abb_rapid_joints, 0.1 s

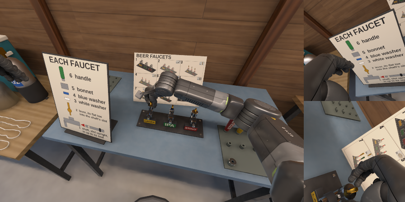R joints 64 32 -69 100 42 -74 47, 525 -86 130, -1 -1 -100, 96 28 -1, 27, tips 7 27 123, 24 70 126, 7 69 125, -10 41 65, -21 39 58. L joints 88 61 -36 128 87 -115 57, 341 269 423, 0 0 -100, -100 0 0, 96, tips 15 12 123, 21 -106 124, 4 -106 125, -13 -107 122, -28 -104 102. Torso joints 386. Base. Head -9 45. Camera 73 -14 620, 69 -11 -71, -16 -99 0
T_ROB_R: MoveAbsJ [63.6,32.1,-69.0,99.7,42.4,-74.0,46.6], vmax, fine, tool0;
T_ROB_R: g_MoveTo 27.1;
T_ROB_R: Set_thumb [7.1,27.1,123.1];
T_ROB_R: Set_index [24.0,69.8,125.6];
T_ROB_R: Set_middle [6.7,68.6,125.4];
T_ROB_R: Set_ring [-9.7,40.5,64.8];
T_ROB_R: Set_little [-21.1,39.5,58.3];
T_ROB_L: MoveAbsJ [88.0,61.3,-36.0,127.7,86.5,-115.0,57.3], vmax, fine, tool0;
T_ROB_L: g_MoveTo 96.0;
T_ROB_L: Set_thumb [15.1,12.0,123.1];
T_ROB_L: Set_index [21.1,-105.7,124.2];
T_ROB_L: Set_middle [4.0,-106.2,125.3];
T_ROB_L: Set_ring [-12.5,-106.9,121.5];
T_ROB_L: Set_little [-28.1,-104.4,102.2];
Set_torso [385.9];
Set_base [0.0,0.0,0.0];
Set_head [-9.4,45.5];

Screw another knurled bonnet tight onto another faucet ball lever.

T_ROB_R: MoveAbsJ [64.7,34.3,-69.7,97.9,51.1,-66.1,32.2], vmax, fine, tool0;
T_ROB_R: g_MoveTo 9.0;
T_ROB_R: Set_thumb [15.1,29.1,124.1];
T_ROB_R: Set_index [24.0,63.5,125.2];
T_ROB_R: Set_middle [6.7,63.6,125.4];
T_ROB_R: Set_ring [-9.7,40.5,65.7];
T_ROB_R: Set_little [-21.1,39.5,59.5];
T_ROB_L: MoveAbsJ [88.2,61.0,-36.2,127.3,86.4,-115.2,57.1], vmax, fine, tool0;
Set_torso [384.3];
Set_base [-0.2,0.1,0.0];
